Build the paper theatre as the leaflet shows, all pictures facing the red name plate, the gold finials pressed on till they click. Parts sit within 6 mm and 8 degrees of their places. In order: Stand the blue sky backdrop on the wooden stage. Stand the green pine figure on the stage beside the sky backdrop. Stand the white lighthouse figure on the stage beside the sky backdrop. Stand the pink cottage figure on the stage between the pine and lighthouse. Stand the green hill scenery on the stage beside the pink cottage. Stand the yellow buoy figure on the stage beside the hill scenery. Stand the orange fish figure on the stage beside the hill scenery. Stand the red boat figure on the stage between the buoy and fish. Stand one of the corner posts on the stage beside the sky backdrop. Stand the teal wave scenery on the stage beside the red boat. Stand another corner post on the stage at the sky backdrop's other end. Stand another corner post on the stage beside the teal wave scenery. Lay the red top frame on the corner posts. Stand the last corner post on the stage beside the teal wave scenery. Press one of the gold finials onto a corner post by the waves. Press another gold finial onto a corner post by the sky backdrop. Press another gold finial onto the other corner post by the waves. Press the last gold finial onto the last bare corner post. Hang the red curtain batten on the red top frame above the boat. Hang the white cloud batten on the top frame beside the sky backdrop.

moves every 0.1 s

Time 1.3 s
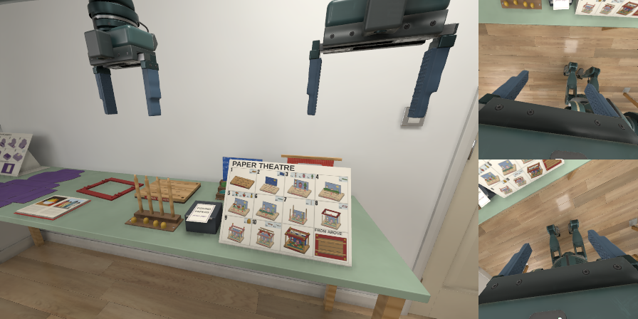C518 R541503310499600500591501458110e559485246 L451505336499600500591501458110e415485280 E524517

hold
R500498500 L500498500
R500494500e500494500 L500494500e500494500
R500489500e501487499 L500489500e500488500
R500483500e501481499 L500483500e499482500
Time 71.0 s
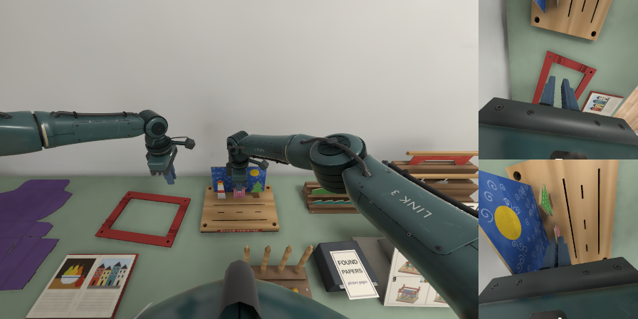C542 R502635361500600500499500400007e544552305 L443615352500600500499500400013e400534297 E500541

hold
hold
R500498500
R500487500
R500474500500500500496
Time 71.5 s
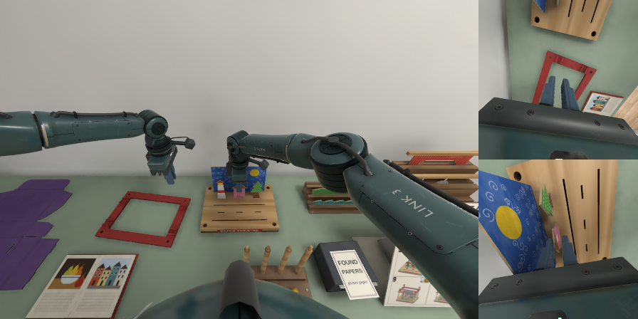C542 R502633361500600500499500400016e545551306 L443615352500600500499500400013e400534297 E500541

R500459500e512468505
R501451499e514462504
R508449498
R517456497
R533476496
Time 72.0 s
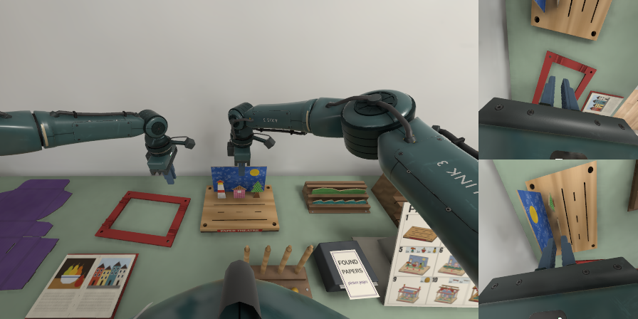C542 R505610360500600501500501400012e554533308 L443615352500600500499500400013e400534297 E500541

R548496494
R556509492
R557511492
R557510492500501500500
R556509492
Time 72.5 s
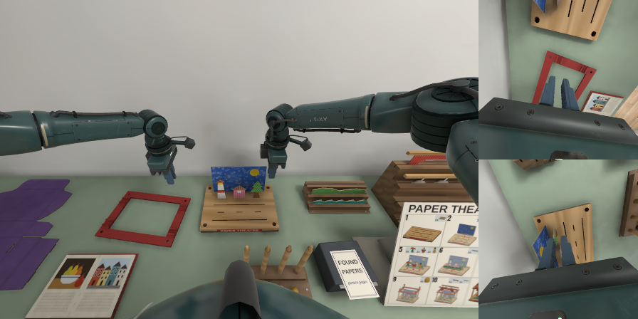C542 R532612356500600501499501400012e579529304 L443615352500600500499500400013e400534297 E500541

R557510492e539497486
R557511492
R556510493
R556511492
R556511492
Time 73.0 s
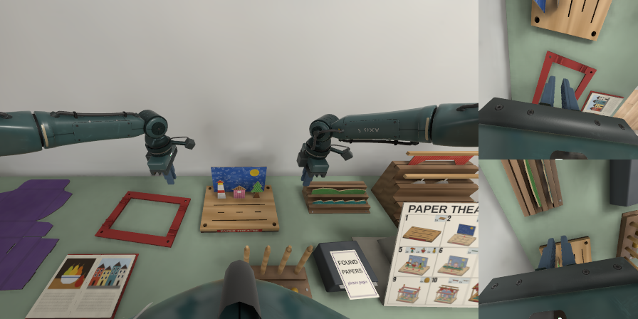C542 R561617352500600501499501400012e599530295 L443615352500600500499500400013e400534297 E500541

R556510492e533514478
R553509493e529512478
R549509493
R537507495
R526505497
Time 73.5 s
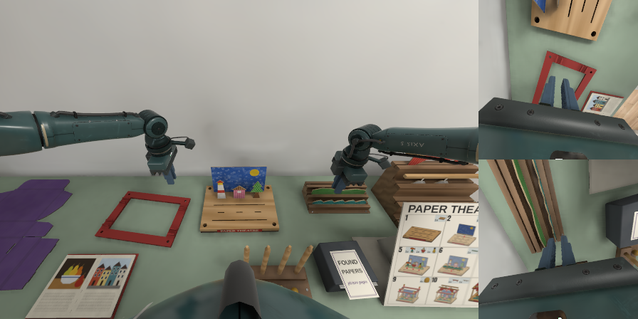C542 R587622347500600501499501400012e612534284 L443615352500600500499500400013e400534297 E500541

R513502499
hold
R500500500
hold
R501501502
R505506509500501500500
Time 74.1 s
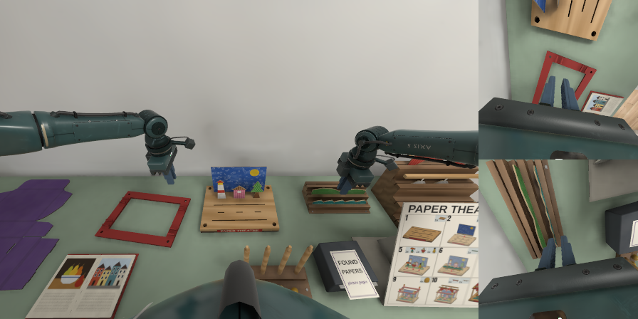C542 R591623347500600501499501400012e613535283 L443615352500600500499500400013e400534297 E500541

R510513518
R514520526
R516523529
R513522522500500500500
R508521512
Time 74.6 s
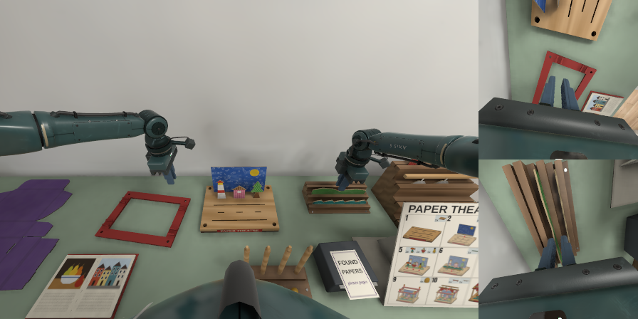C542 R597632358499600500498500400012e604544291 L443615352500600500499500400013e400534297 E500541

R503520505
R500519502
R500517501
R500516500500500499496
R501510500
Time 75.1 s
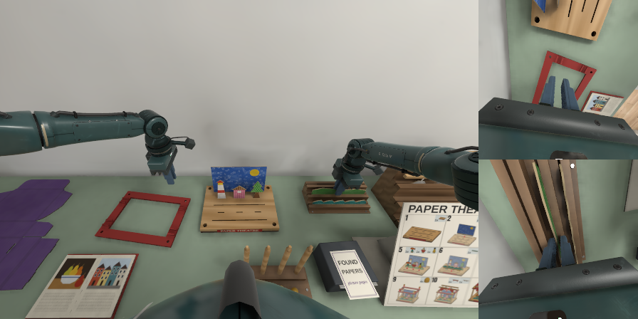C542 R598642359500600500498500400007e600552293 L443615352500600500499500400013e400534297 E500541

R500503502500500500493
hold
R500500500
hold
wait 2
R500488500
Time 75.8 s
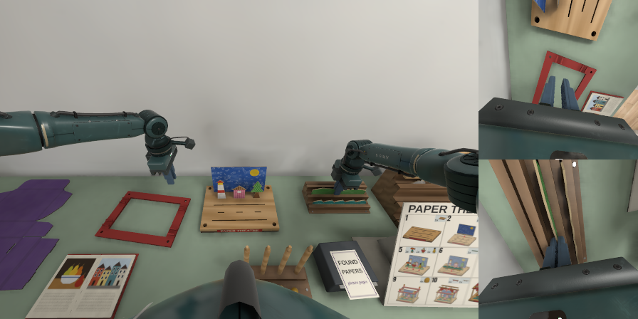C542 R598643360500600500498500400002e599552294 L443615352500600500499500400013e400534297 E500541

R498475500
R488464499
R476461497
R463464497e502470500
R455469496
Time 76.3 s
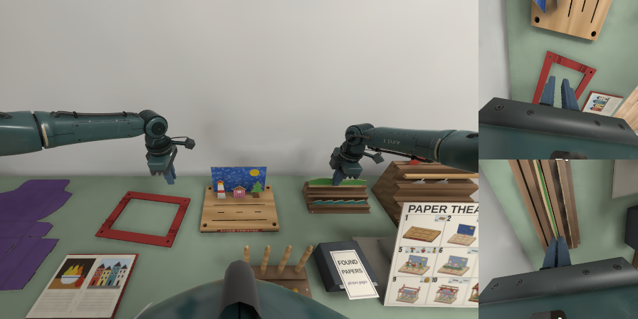C542 R589626360500600500498500400002e603540292 L443615352500600500499500400013e400534297 E500541

R449475495
R448479495
R446483495
R445486495
R444490495500499500500
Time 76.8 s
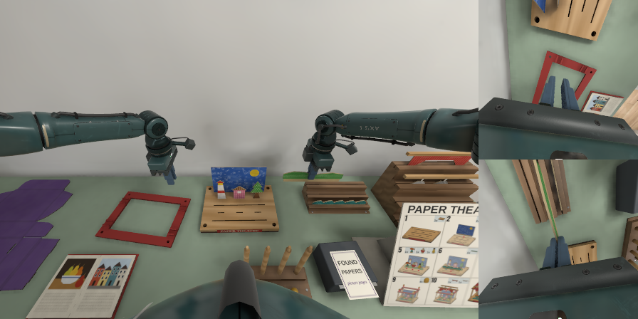C542 R562616357500600500498500400002e596533297 L443615352500600500499500400013e400534297 E500541

R444493495e472492513
R444498495
R444502495
R444505495
R444507495
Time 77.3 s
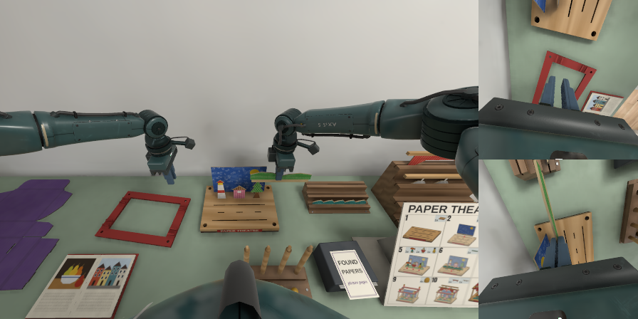C542 R532615355500600500498500400002e579532304 L443615352500600500499500400013e400534297 E500541

R445509495
R446513495
R449521495
R455531496
R467538497
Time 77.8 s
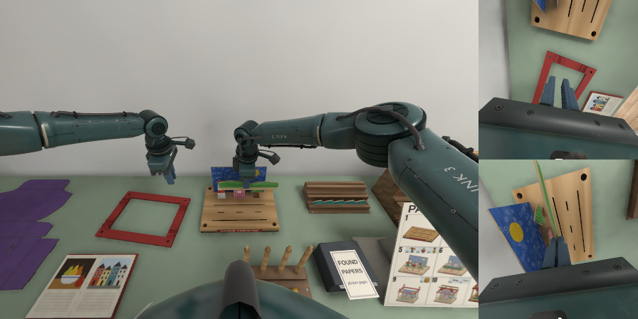C542 R506624353500600500498500400002e558541308 L443615352500600500499500400013e400534297 E500541

R478541498
R490535499
R496526500
R500513501
hold
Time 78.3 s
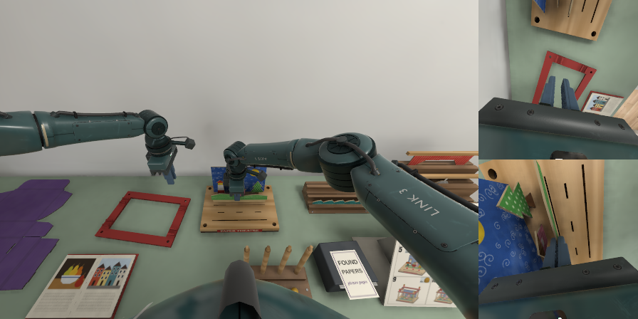C542 R500640353500600500498500400002e548552306 L443615352500600500499500400013e400534297 E500541

R500500500500499500500
hold
hold
R500504500
R501508500
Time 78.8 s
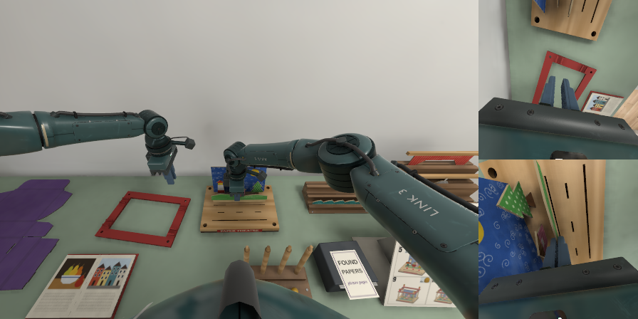C542 R500640353500600500499500400002e548553306 L443615352500600500499500400013e400534297 E500541

R501510499
R500508500
R500506500
hold
R500502501
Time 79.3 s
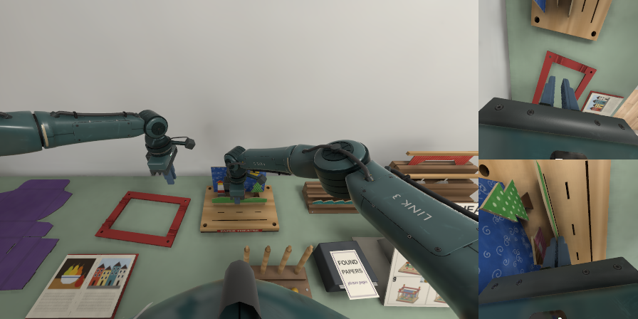C542 R500644353500600500499500400002e547555305 L443615352500600500499500400013e400534297 E500541

hold
R500501498
R500500497
R500500497
R500500499
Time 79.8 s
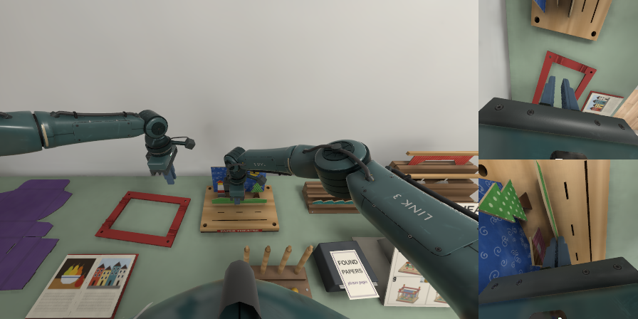C542 R500644352500600500499500400002e547555305 L443615352500600500499500400013e400534297 E500541

R500501501
R500501503
R500501504
hold
R500501499
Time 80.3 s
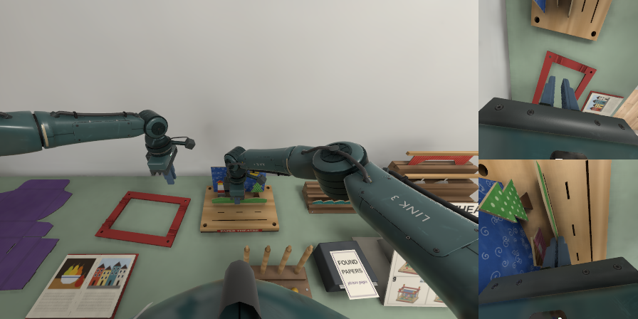C542 R500644353500600499499499400002e546556305 L443615352500600500499500400013e400534297 E500541

R500501497
R501501498
R502501500
R500502500
R498502501
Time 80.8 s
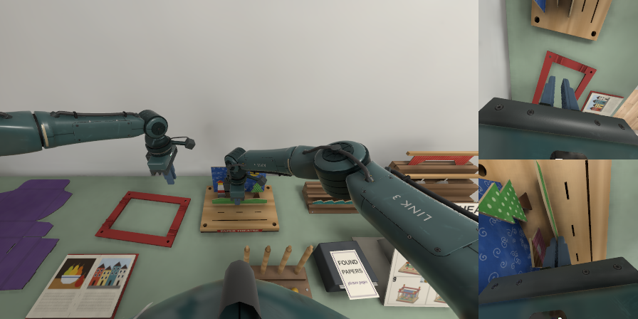C542 R500645352500600500499500400002e547556305 L443615352500600500499500400013e400534297 E500541

R498502501
R500501500
R501501500
hold
hold
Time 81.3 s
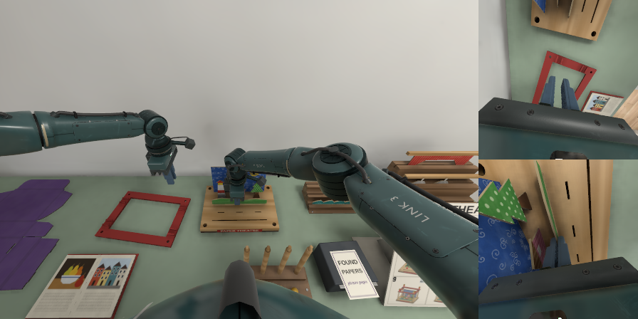C542 R500646352500600500499500400002e547557305 L443615352500600500499500400013e400534297 E500541

hold
R500502500
R500504500
R500505500
R500505500
hold
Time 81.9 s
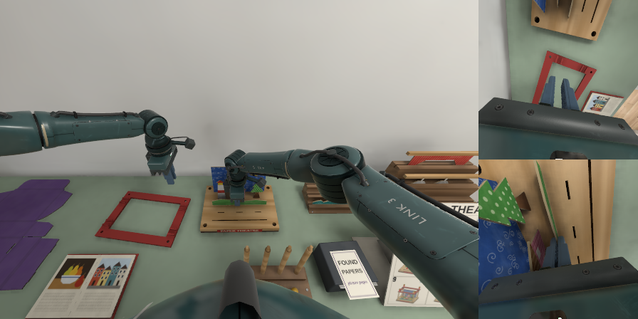C542 R500648352500600500499500400002e546558304 L443615352500600500499500400013e400534297 E500541

R500501500500500500514
hold
hold
hold
R500498500
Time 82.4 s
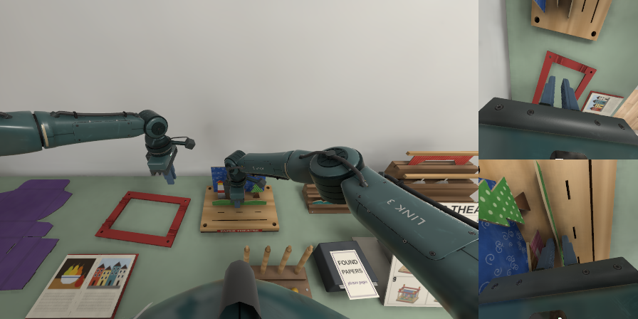C542 R500648352500600500499500400016e546558304 L443615352500600500499500400013e400534297 E500541

R500488500
R500475500e509478506
R500460500e512467508
R502451500500500500497
R511447502
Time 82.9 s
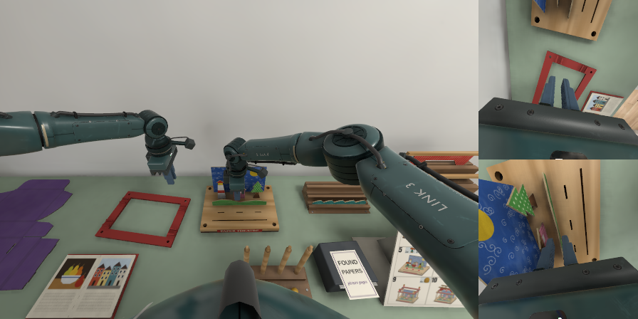C542 R500633353500600500499500400016e551546307 L443615352500600500499500400013e400534297 E500541

R521450503
R535459505
R545468507
R551475508499501500500
R552477508
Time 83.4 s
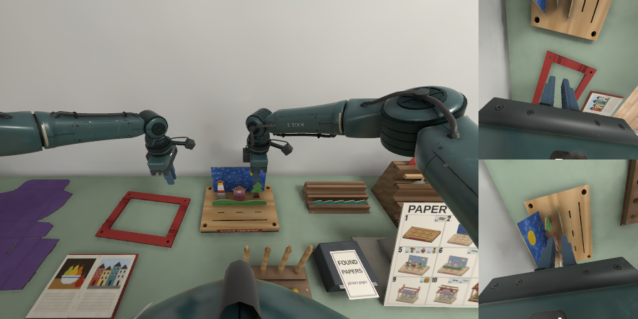C542 R518613355500600500499500400013e570532306 L443615352500600500499500400013e400534297 E500541

R552477508
R552476508
R552477508500501500500
R552477508e529487487
R552477508
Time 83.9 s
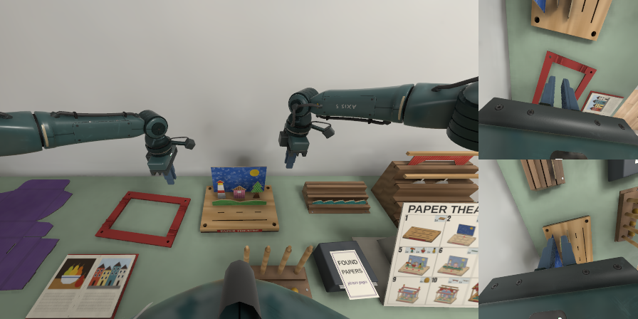C542 R545600359499600500498500400013e588525300 L443615352500600500499500400013e400534297 E500541

R551477508
R548478508
R544480508
R535485506
R525489504500501499500
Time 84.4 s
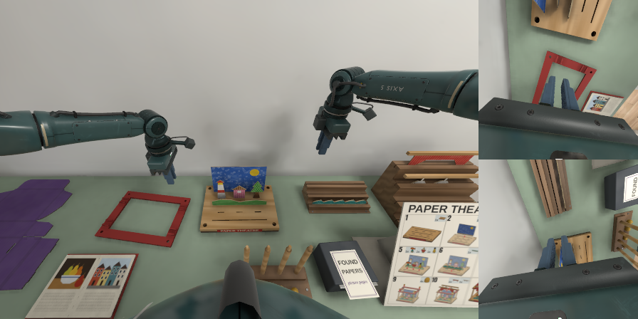C542 R569590362499600500498500400013e598522294 L443615352500600500499500400013e400534297 E500541

R512494502
hold
R500501500
hold
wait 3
B500498500
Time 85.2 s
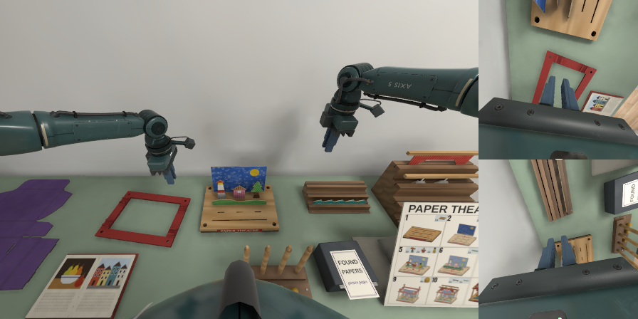C542 R572588362500600500497500400013e599522293 L443615352500600500499500400013e400534297 E500541

B500496500
B500493500
B500490500
B500488500
B500486500
